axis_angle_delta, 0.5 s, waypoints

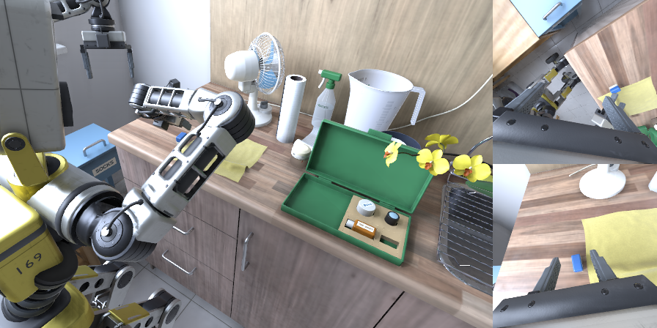R 463 14 81, 68 10 -72, 14 -99 0, 57. L 404 223 211, -19 -18 -97, 71 -71 0, 110. Base. Camera -138 -557 573, 69 36 -62, 51 -86 7

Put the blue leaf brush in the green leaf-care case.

right position: 0.1 0.0 -0.9; rotation: 0.79 -0.49 0.38 0.6; gripper: 4.4
left position: 0.0 0.0 0.0
base: 0.0 0.0 0.0
